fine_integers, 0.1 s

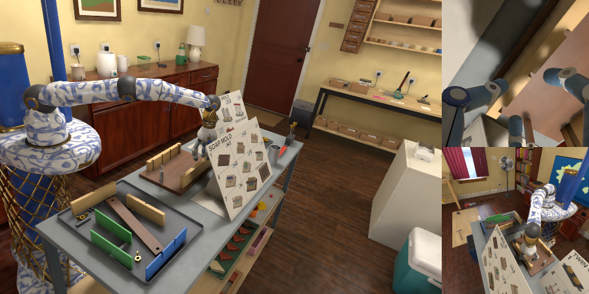R 566 393 934, -1 -2 -100, -99 -14 1, 54, tips 0 -17 147, 37 22 147, -38 22 147. Base. Camera 1097 -512 1549, -40 79 -47, 85 51 13
56614,39280,93367,23581,-20412,159,5357,0,-1723,14661,3741,2171,14665,-3799,2194,14662,0,0,0

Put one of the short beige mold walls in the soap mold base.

56527,39282,94432,23573,-20414,160,4795,0,-3023,14661,2641,1471,14665,-2599,1494,14661,14,0,0
